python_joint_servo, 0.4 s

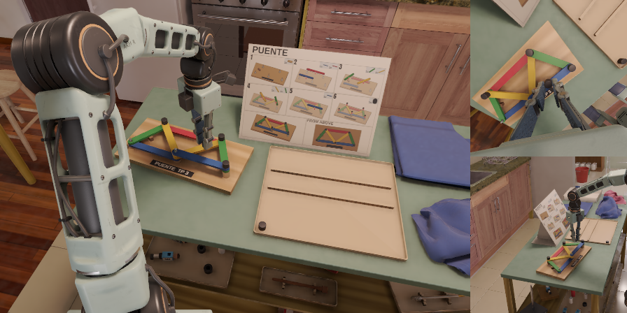R joints -18 30 -34 94 18 62 27, 534 -65 124, 0 -1 -100, -74 -67 1, 18. Torso joints 270. Base. Camera -128 -148 748, 69 0 -72, 0 -100 0
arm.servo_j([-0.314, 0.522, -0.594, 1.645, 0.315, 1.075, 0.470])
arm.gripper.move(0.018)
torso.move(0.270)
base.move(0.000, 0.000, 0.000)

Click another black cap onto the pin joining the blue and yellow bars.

arm.servo_j([-0.443, 0.558, -0.603, 1.617, 0.355, 1.077, 0.790])
arm.gripper.move(0.000)
